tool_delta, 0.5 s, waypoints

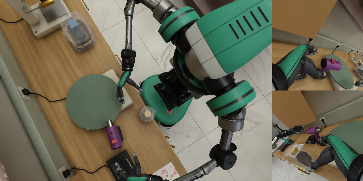R -22 960 161, 52 40 -75, -82 0 -57, 96, tips 15 -12 123, 21 106 124, 4 106 125, -13 107 122, -28 104 102. L -52 928 -163, -46 39 80, 86 -1 50, 80, tips 15 1 124, 21 -94 126, 4 -94 125, -12 -95 122, -28 -96 107. Camera 1150, 0 98 20, 100 0 0

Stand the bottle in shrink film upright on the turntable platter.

R483489543501507501500t500500500i500500500r500500500 L439497550500533501499t500499500i500500500m500500500r500500500l500500500
